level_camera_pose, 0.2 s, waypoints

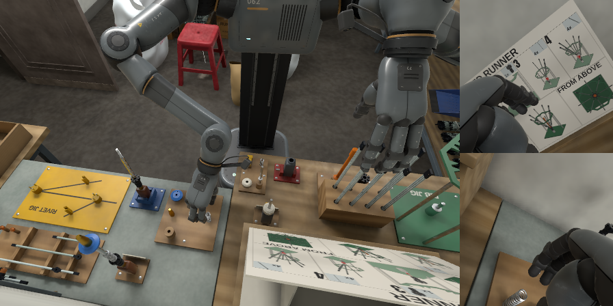R -76 690 289, -1 100 -3, -47 -3 -88, 38, tips 17 19 124, 26 74 125, 6 74 124, -13 40 66. L 235 349 279, 0 100 0, 8 0 100, 96, tips 17 13 122, 29 -106 123, 6 -107 125, -18 -107 121. Base. Camera 778, -1 82 58, 100 1 0
R481672322499600497453497412038t500500500i500500500m500500500r500500500 L559587320500600500508500600096t500500500i500500500m500500500r500500500 B500500500

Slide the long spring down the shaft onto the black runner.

R482673322499600497453497412039r500500499
